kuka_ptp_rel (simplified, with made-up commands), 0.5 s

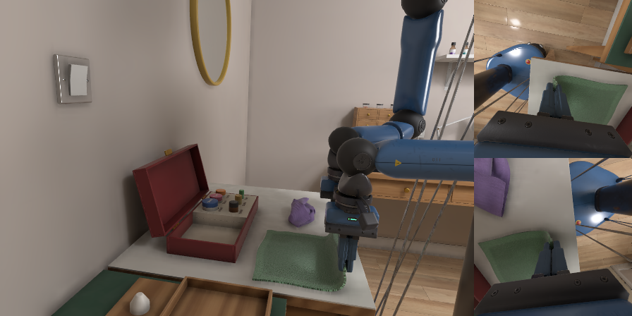R joints -49 -6 98 0 -91 -40, 288 23 61, 0 1 -100, -100 2 0, 6. L joints 4 -23 112 0 -88 -95, 286 230 61, 0 0 -100, 100 -2 0, 4. Torso joints 794. Base. Camera 388 846 404, 21 -96 -21, -98 -22 3

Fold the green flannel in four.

R: PTP_REL {A1 10.36, A2 10.60, A3 -8.81, A4 -0.13, A5 -1.90, A6 -10.38}
R: GRIP(0.0)
L: PTP_REL {A1 -1.64, A2 14.71, A3 -8.90, A4 -0.01, A5 -5.77, A6 1.64}
L: GRIP(0.5)
